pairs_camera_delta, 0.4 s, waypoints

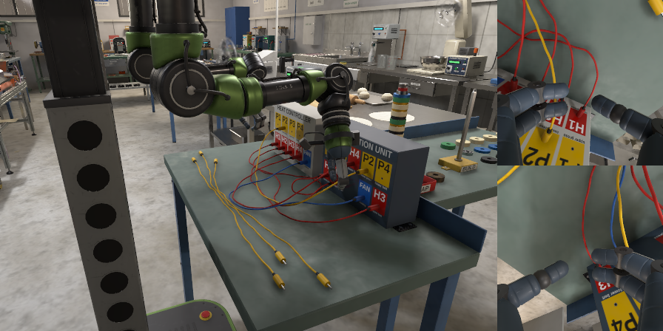R 217 45 804, 16 88 45, 8 -47 88, 24, tips 0 -21 130, 12 20 130, -12 20 130. L 13 -135 1256, 20 90 39, -67 -17 73, 24, tips 0 21 130, 12 -20 131, -12 -20 130. Base. Camera 1280, -1 -93 -37

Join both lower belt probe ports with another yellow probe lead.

R: position x=-35 y=+54 z=-52 rotation rx=-1.4 ry=+19.0 rz=+7.6 grip=+1 thumb thumb_x=+0 thumb_y=-1 thumb_z=+0 index index_x=+0 index_y=+1 index_z=+0 middle middle_x=+0 middle_y=+0 middle_z=+0 | L: position x=-61 y=+33 z=+1 rotation rx=+0.6 ry=-16.3 rz=-5.5 grip=-1 thumb thumb_x=+0 thumb_y=+1 thumb_z=+0 index index_x=+0 index_y=+0 index_z=+0 middle middle_x=+0 middle_y=+0 middle_z=+0 | base forward=+0 left=+0 turn_left=+0.0
